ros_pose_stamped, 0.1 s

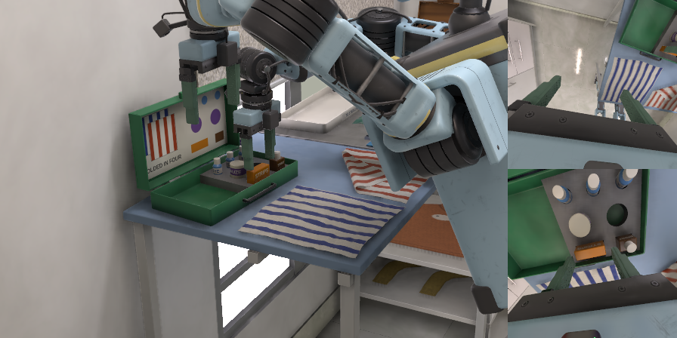R 550 -1 72, 0 -1 -100, -7 -100 1, 68. L 443 301 288, 0 0 -100, 0 -100 0, 110. Base. Camera -302 1310 668, 51 -78 -37, -84 -54 -4
right_pose: {position: {x: 0.5503, y: -0.0014, z: 0.0722}, orientation: {x: 0.999, y: -0.033, z: 0.000, w: 0.006}}
right_gripper: {position: 0.0675}
left_pose: {position: {x: 0.4426, y: 0.3007, z: 0.2881}, orientation: {x: 1.000, y: 0.001, z: 0.000, w: 0.000}}
left_gripper: {position: 0.1100}
base: {forward: 0.0000, left: 0.0000, turn_left: 0.000}

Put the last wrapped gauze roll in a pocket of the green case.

right_pose: {position: {x: 0.5367, y: -0.0175, z: 0.0952}, orientation: {x: 1.000, y: -0.003, z: 0.026, w: -0.003}}
left_pose: {position: {x: 0.4423, y: 0.3004, z: 0.2883}, orientation: {x: 1.000, y: 0.001, z: 0.000, w: 0.000}}
base: {forward: 0.0001, left: 0.0000, turn_left: 0.000}
